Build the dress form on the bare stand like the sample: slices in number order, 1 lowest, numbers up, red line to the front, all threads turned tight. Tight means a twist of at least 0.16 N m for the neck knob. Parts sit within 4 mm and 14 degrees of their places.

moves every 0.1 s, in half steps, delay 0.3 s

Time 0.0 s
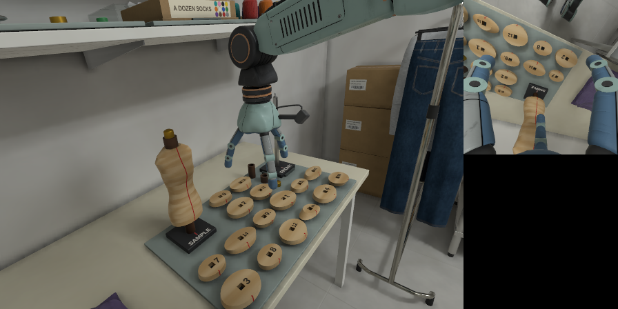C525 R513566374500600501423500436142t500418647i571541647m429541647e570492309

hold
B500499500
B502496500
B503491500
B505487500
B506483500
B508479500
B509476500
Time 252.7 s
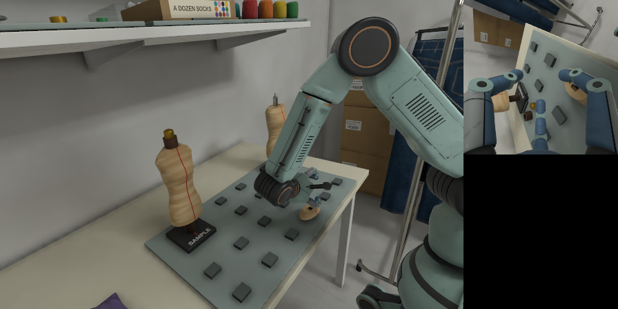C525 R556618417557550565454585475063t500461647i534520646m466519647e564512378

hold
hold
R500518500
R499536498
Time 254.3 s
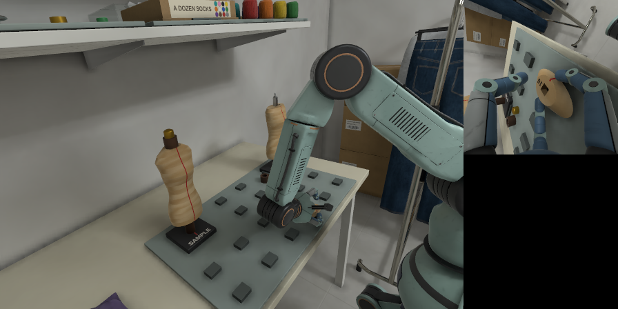C525 R556632416557551564453585475049t500470645i531515646m470515646e555521379

R500498500
R500496500
R500496500
R500494500
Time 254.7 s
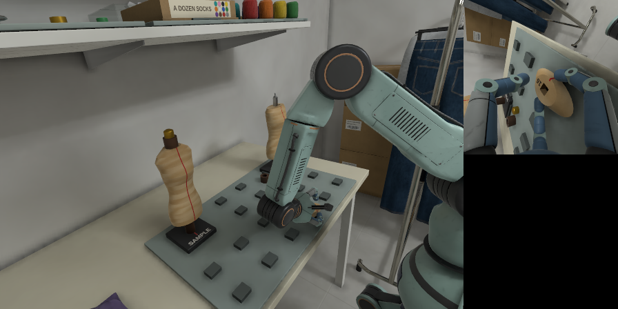C525 R556632416557551564453585475047t500472645i531514646m471514645e555521379

R500492500
R500494500
hold
R500500500500502500500
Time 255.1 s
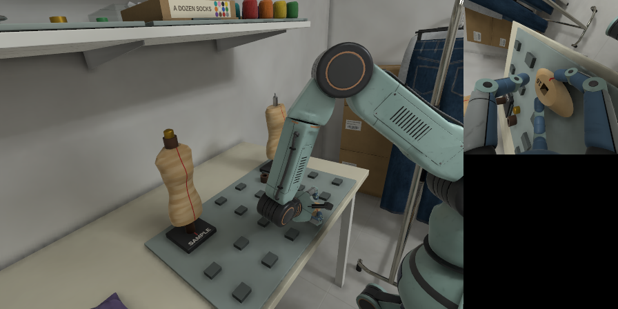C525 R556630416557551564453585474047t500472645i531514646m471514645e556520379

hold
hold
hold
hold
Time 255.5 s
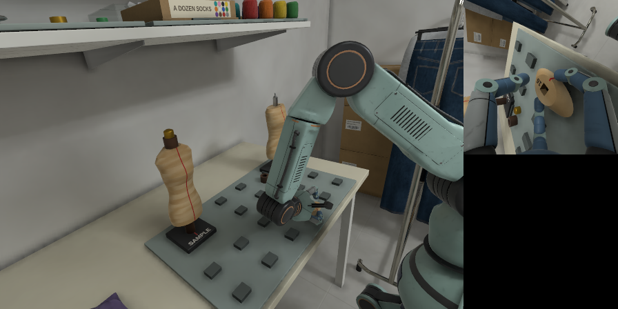C525 R556630416558551564453585475047t500472645i531514646m471514645e556520379

R500476500
R499450503
R493428515
R484414531500498500500
R475412549497498499500
R469418562497498499500
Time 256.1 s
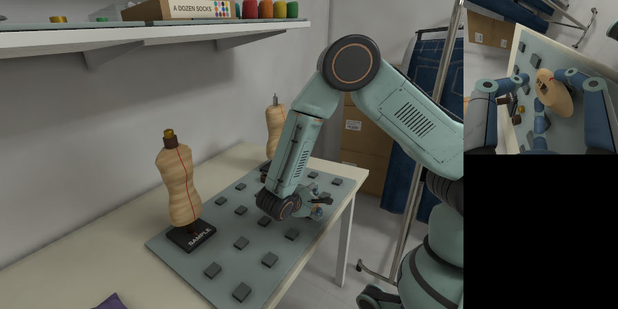C525 R556623416558551564453585475047t500472645i531514646m471513645e563513379

R467422569499498498500
R467422569499496498500
R467424567
R467424567500496500500
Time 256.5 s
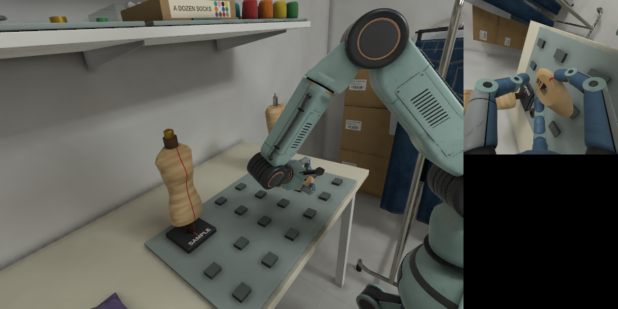C525 R550604428557552564453584472047t500472645i531514646m471513645e573506381

R467424567499496498500
R469422566499496498500
R467422567
R465422570498498501500
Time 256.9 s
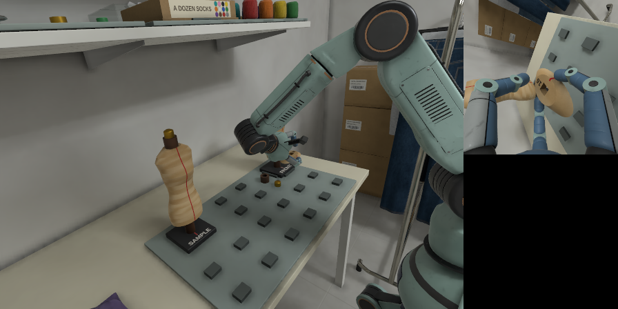C525 R544589442556553564454584470047t500472645i531514646m471513645e576505383

R467426567497496499500
R468426565
R469426562
R470426559500498500500
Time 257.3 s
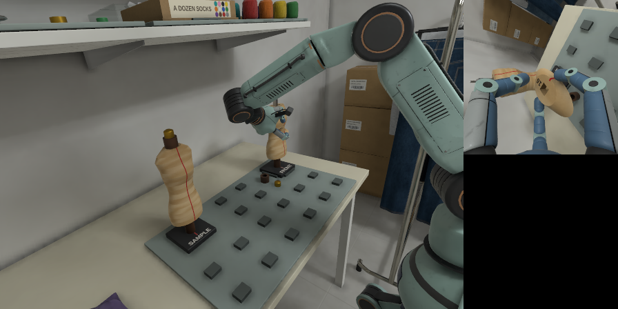C525 R536569458555554564455583468047t500472645i531514646m471513645e576506387

R472430557
R474434552
R482450538502498499500
R487470524
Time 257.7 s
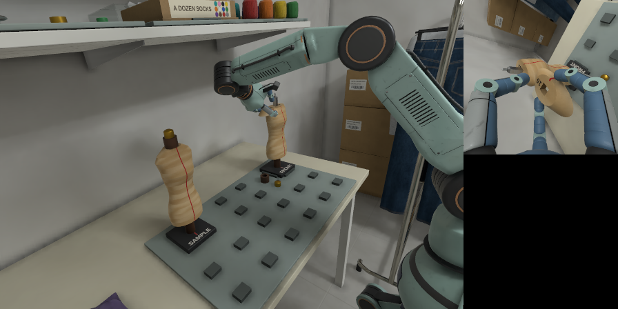C525 R529553472554555564456583466047t500472645i531514646m471513645e571512392

R494484513502498499500
hold
hold
hold
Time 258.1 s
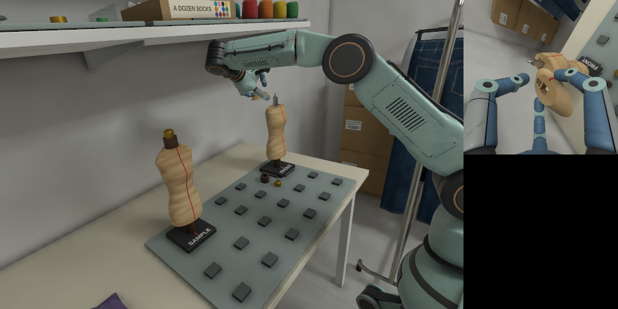C525 R526543479554555564456583466047t500472645i531514646m471513645e566517396

hold
hold
hold
hold
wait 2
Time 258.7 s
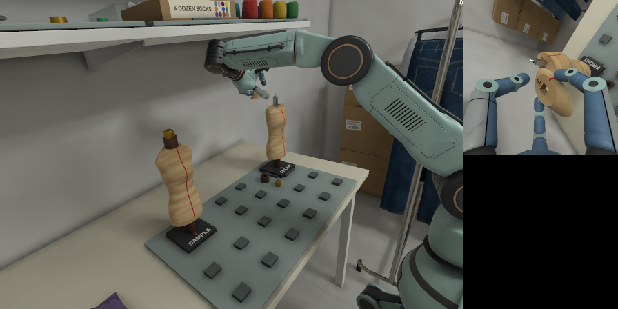C525 R526543480554554565457584466047t500472645i531514646m471513645e566517396

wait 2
R508500510
R519498523
R529498534
R534500541
R534500543
R536498542
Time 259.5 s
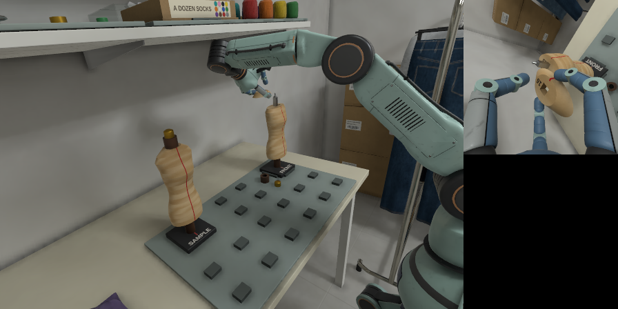C525 R529543483554554565457584466047t500472645i531514646m471513645e568517396

R536498542
R536500542
R530504536
R523508528
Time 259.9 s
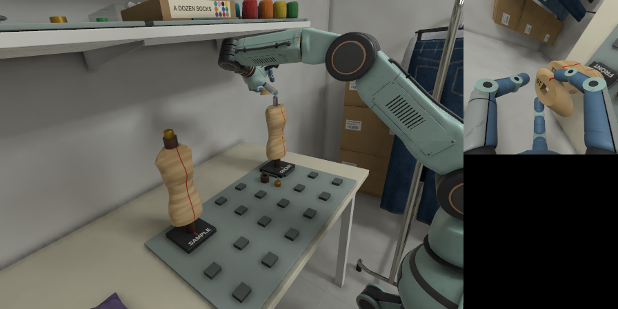C525 R538543494554554565457584466047t500472645i531514646m471513645e572515400

R512516515
R504520505
R500520500
R500518500
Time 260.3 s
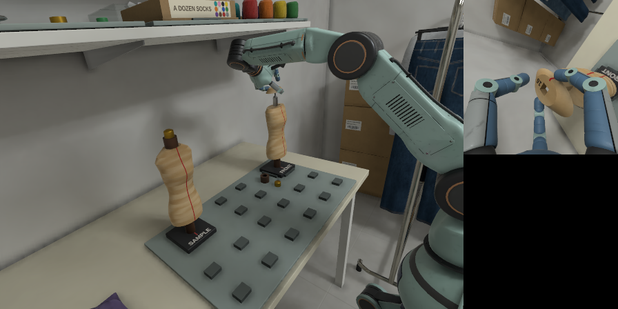C525 R543544500554554565457584466047t500472645i531514646m471513645e574515402

R500516500
R500518500
R500520500
R500522500
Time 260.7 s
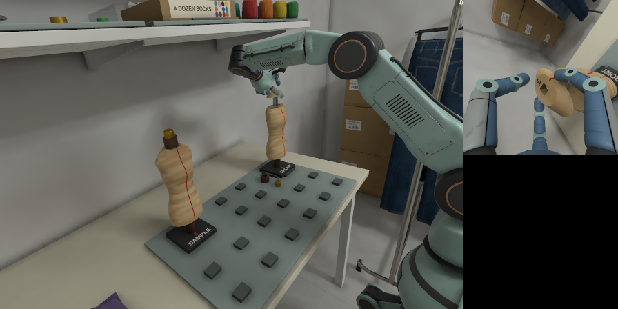C525 R543549500554554565457584466047t500472645i531514646m471513645e574515403

R500524500
R500528500m509498498
R500528500t500497501i494500499m505500499
R500522500t500491502i501504500m498505501
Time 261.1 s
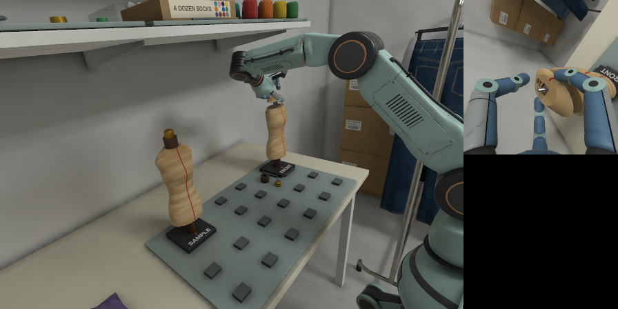C525 R543553500554554565457584466047t500472645i531514646m471513645e574515403

R499512498t500487502i505507501m493508501
Rt500489501i506507501m493507501
R500500500i506506500m494505500
Ri503502500m497502500
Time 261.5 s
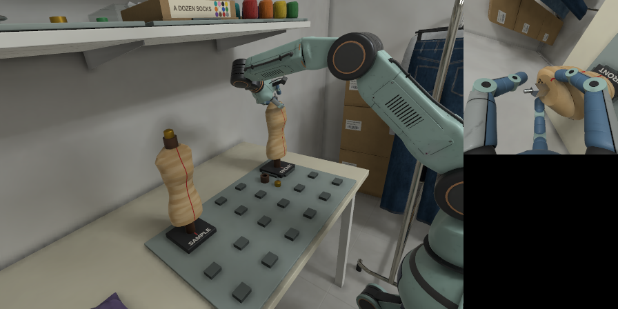C525 R543558500554554565457584466057t500463646i532517646m468517646e574516403

R500500500i501500500m499500500
R497498497
R492492490
R482480473
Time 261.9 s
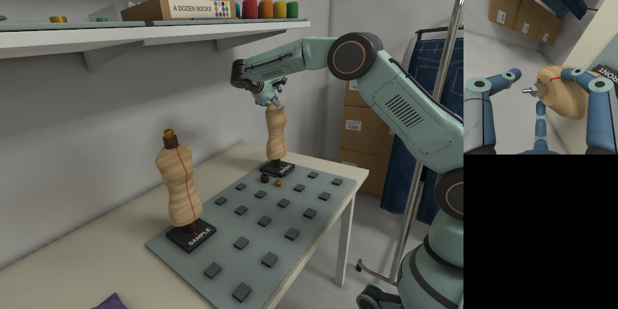C525 R543558500554554565457584466070t500457647i537522647m463522647e574516403

R477472453499502504500t500505500i496498500m504498500
R492482431502508516500
R515500416504512528500t500505500i495497500m504498500
R537520421506516534500t500501500i498499500m501499500
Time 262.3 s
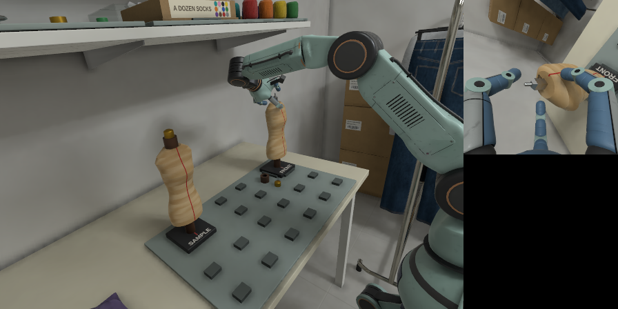C525 R540555496554554565456583466069t500458647i537521647m463521647e574515402

R547542430506520540500t500505499i494496499m506497499
R533562450503524544500t500502500i498499500m502499500
R511574471499528545500t500504499i496498499m504498499
R487584492497530544500t500499500i501501500m500500501
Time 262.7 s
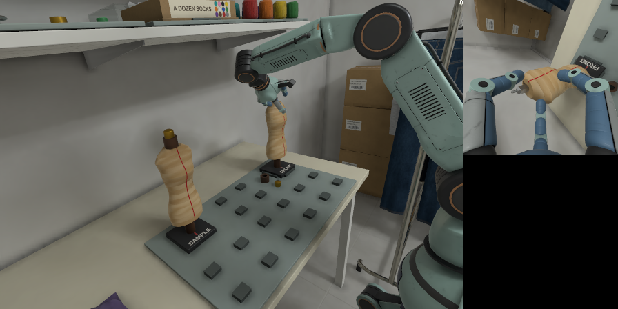C525 R544558478547563562436573475060t500463647i533519647m467519647e582505392

R472590506496532542500
R464592513496532542500
R463590515495530540500
R465590515495530540500
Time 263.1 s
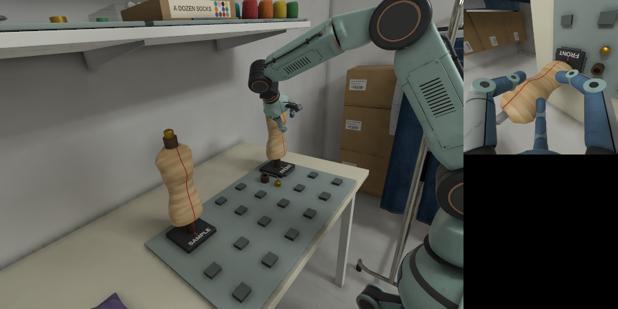C525 R544578473534578553410544494054t500465646i530518646m469518647e587502390

R463592515498530541500
R463590515498528541500
R464590513497528539500
R466586512497528539500
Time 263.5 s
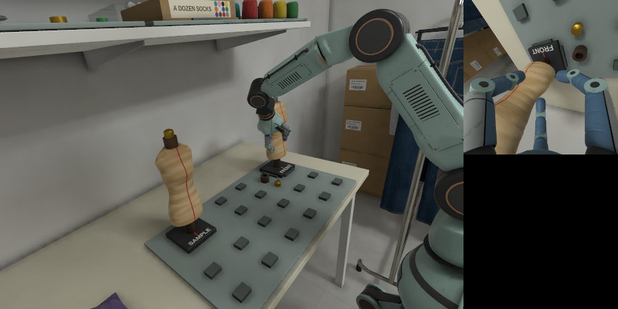C525 R536596476522587545403518514055t500464646i531518646m469518647e583506396

R468578511498524535500
R477558508499518526500
R487536505498512518500
R494516502499504509500
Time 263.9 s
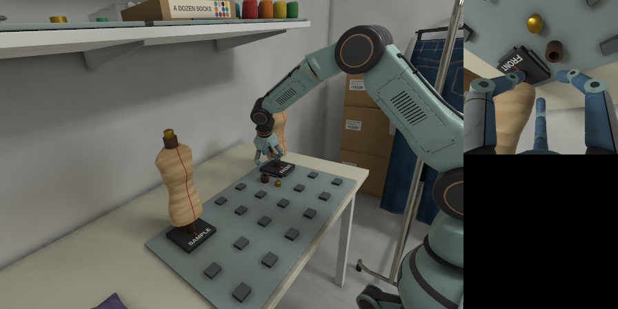C525 R528615479505592540407490535055t500464646i531518646m469518647e578513402

hold
hold
hold
R500514500
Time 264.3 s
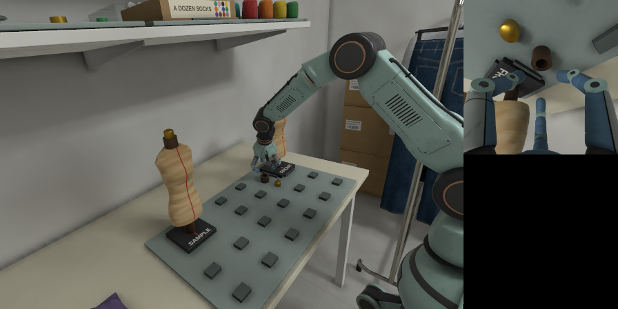C525 R525622480498592539411481542055t500464646i531518646m469518647e577516406

R499530498
R497538499
R500538500m501499499
R500530500t500503499i496497499m506497498
R500524500t500504500i496498500m505497499
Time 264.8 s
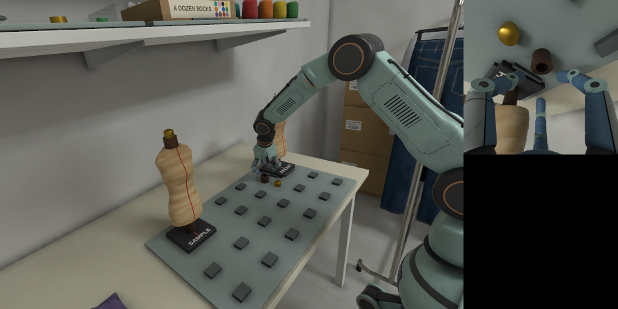C525 R525626480498592539411481542055t500464646i531518646m469518647e576517406

R500514500t500511500i491494500m509495500
R500506500t500510501i492495501m503498501
Rt500504501i496498501m503498501
R500504500t500500499i498498499m501499500
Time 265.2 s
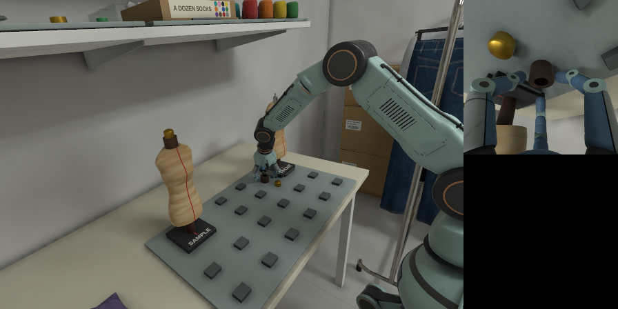C525 R525633480498592539411481542049t500467646i528516646m473516646e573520409

Rt500503498i494494497m505497498
Rt500505497i494494496m506497497
Rt500504499i496497498m504498498
Rm503499499
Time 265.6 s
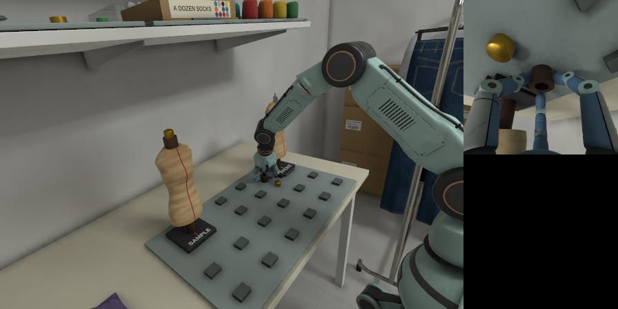C525 R525633480498592539411481542039t500472647i524516647m477513647e573521409

R500498500m502499500
hold
R500496500
R500494500
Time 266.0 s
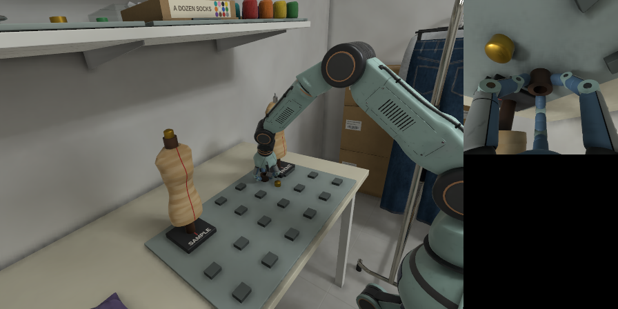C525 R525634480498592539411481542034t500474646i522513646m480512645e573521409

R500486500
R500480500
R500476500
R500478500
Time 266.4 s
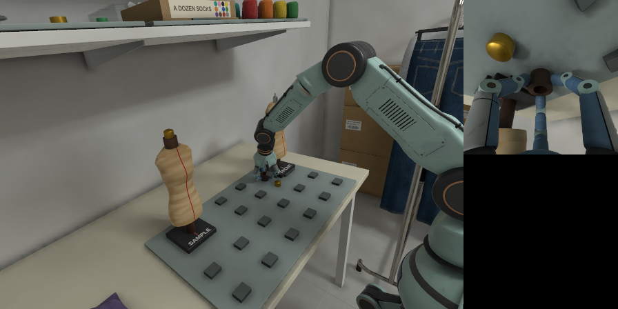C525 R525633480498592539411481542034t500474646i522513646m480512646e574520408

R500486500
hold
hold
hold
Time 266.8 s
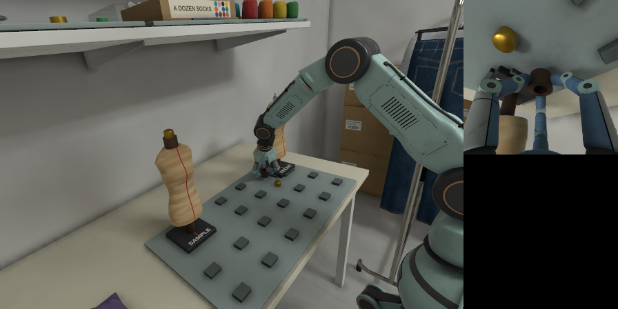C525 R525628480498592539411481542034t500474646i522513646m480512646e575518407

R511484490
R525466476
R545452460
R555444453500496500500m503498499
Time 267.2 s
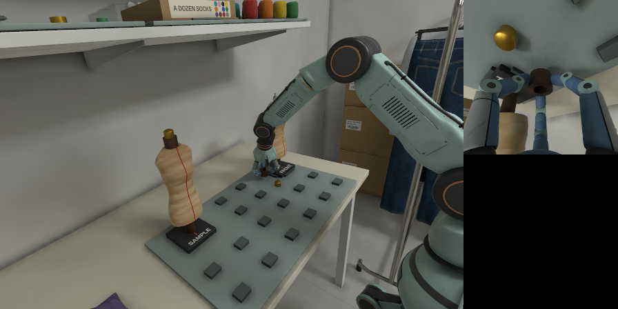C525 R525626479498592539411481542034t500474646i522513646m480512646e576517406

R547426464500488500500t500504499m503497499
R532412482499482498500i496497499m504497498
R516402498499476498500t500505499
R506400511500472500500i495497498
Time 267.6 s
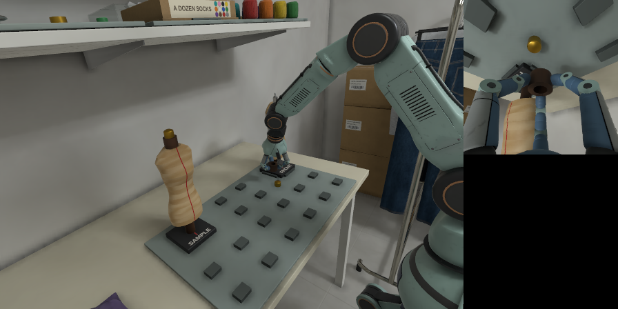C525 R535613471496592539410480538034t500474646i522513646m480511646e587505396

R501400515502470499500t500504499i496497499m503499499
R499400515502470499500t500503499i497497499m501499500
R499398515502470499500
R500398517502470499500
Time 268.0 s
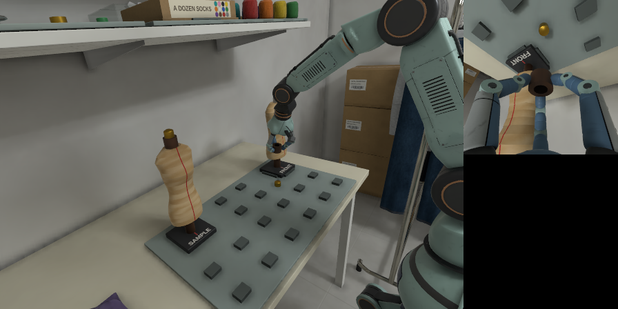C525 R538594471489592539404480521033t500475646i522513646m480511645e595499390

R500400517500470500500m502499499
R500400519500470500500
R502404523502470499500m503499499
R503406531502470499500i496496498m503499499
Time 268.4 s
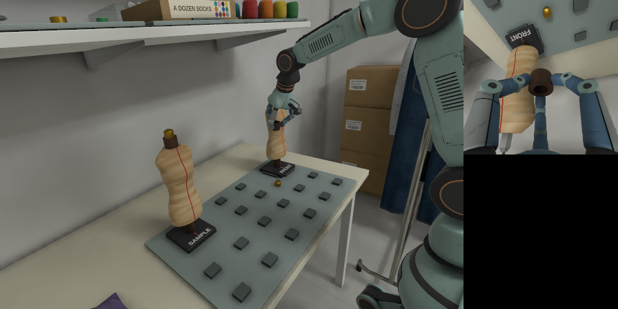C525 R537568475480591536402480495034t500475646i522513646m480511646e601495385

R508424546502476499500t500504498i495496498m504499499
R512442564502480499500
R514462576500484500500
R517482577501490502500i494496498
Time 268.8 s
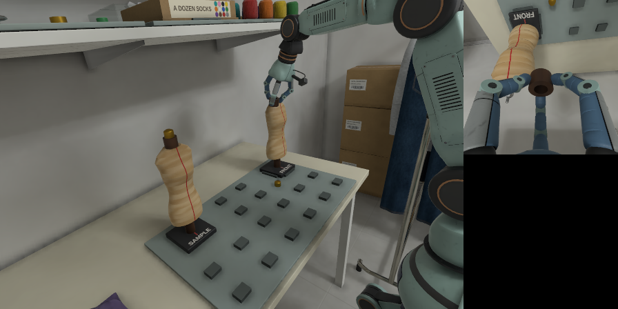C525 R538550480474591532405481476033t500475646i522513646m480511646e601496386

R514496563
R511500543502498499500
R505500520
hold
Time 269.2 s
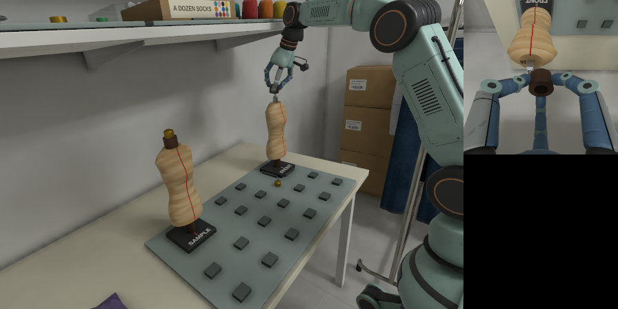C525 R541543497470591529408481467033t500475646i522513646m481511646e597504402

hold
R501502502497500499500
R501506504493500498500
R499514504490502497500
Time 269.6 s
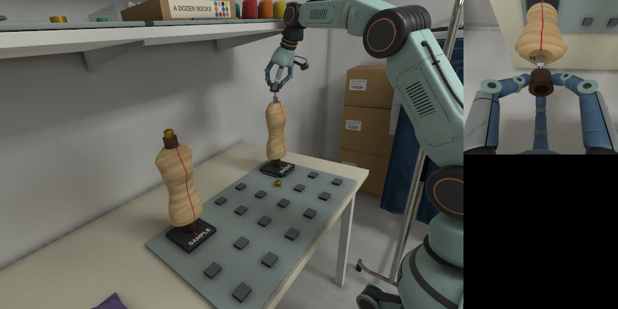C525 R542543499471591530408481466033t500475646i522513646m481511646e596505404

R499518503490502497500
R498522501
R500526500
R500528500
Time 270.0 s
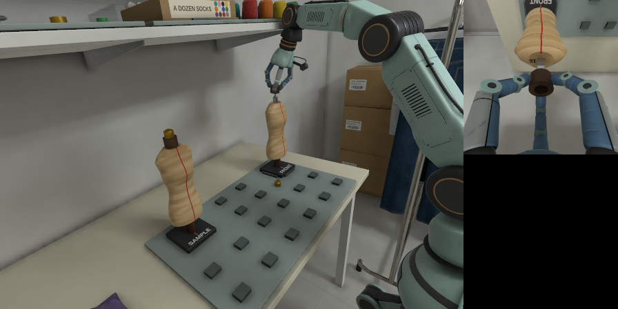C525 R542546500473593524407481468033t500475646i522513646m481511646e595508409

R500528500t500503499i496497498m503499499
R500526500t500501500i499499500m501500500
R500522500t500499500i501501500m499501500
R500512500t500497500i503502500m497502500
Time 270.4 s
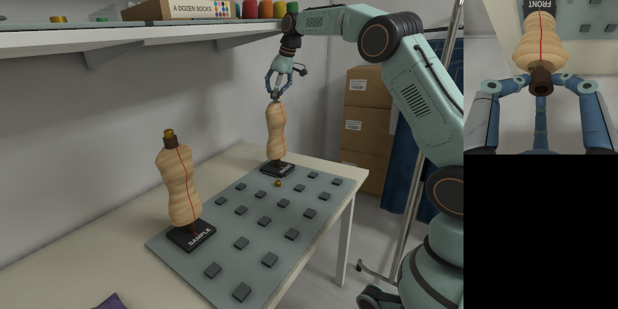C525 R542552500473593524407481468033t500475646i522513646m480511646e595508408

Rt500495500i504502500m495503500
Rt500491500i507504500m490505500
Ri506503500
hold
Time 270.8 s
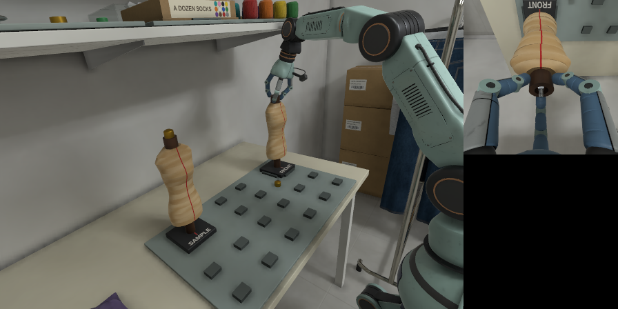C525 R542555500473593524407481468040t500472646i525515646m478513646e595507407

R502498499
R503492497t500499501
R509480490t500503501i496497500m504498501
R522464473500504500500
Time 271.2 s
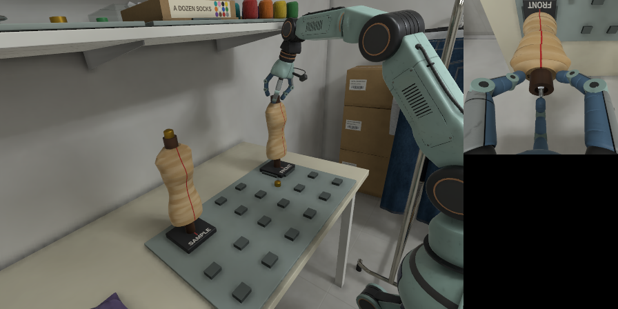C525 R542554500473593524407481468054t500465646i530518646m470517646e595507407

R532460459500508500500t500505500
R530484453500512500500t500503499i497498499m503498499
R522510456500514500500t500502500i499500500m502499500
R519522457501516497500t500502500i497498500m504498499
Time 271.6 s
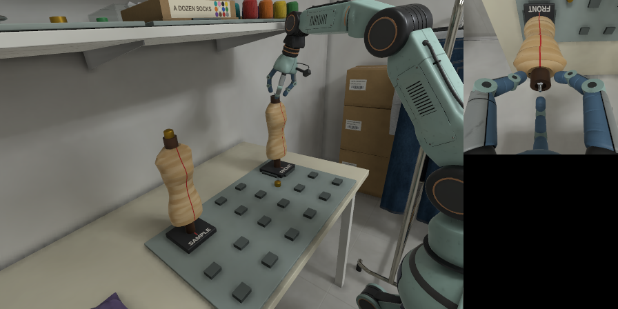C525 R546548495473593525406481470047t500468647i527515646m473516647e598503401

R520526450501518497500t500505498i494496498m507496497
R528540435502524499500t500501500i500500501m499500500
R528556424502530499500t500499501i502501501m497502501
R524570424502532499500i503502501
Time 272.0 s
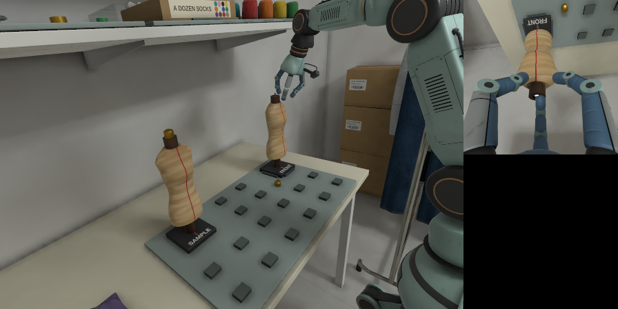C525 R551551486476593528404482480041t500471646i525514646m476514646e602498392

R516580431502532499500
R504590446502530499500
R492598460502528499500
R477600478503524501500
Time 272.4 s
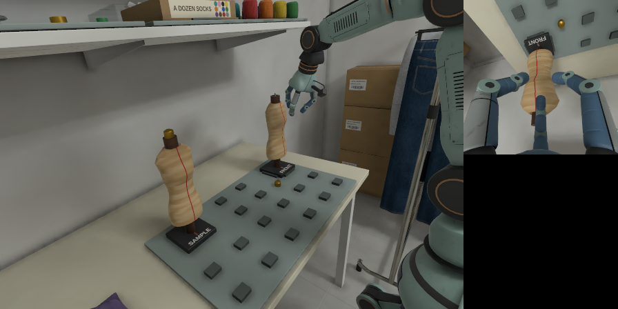C525 R557567469484592536402481505043t500471647i525514647m474515646e610491374

R466598495503522501500
R462598505503518501500
R457596511504516501500
R457596511505516502500
